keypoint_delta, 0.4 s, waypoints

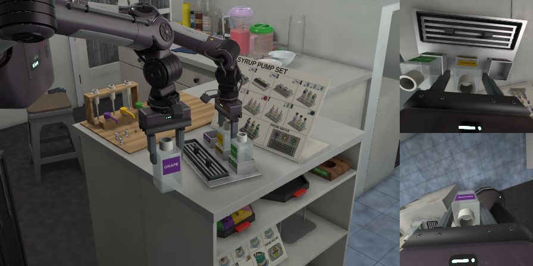R -86 522 976, -1 100 0, -89 0 -45, 55. L 85 688 1440, 0 100 0, -41 0 91, 76. Base. Camera 783, -1 43 90, 100 1 0

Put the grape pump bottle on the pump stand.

R501514500497501470500500529 L499465499 B500500500
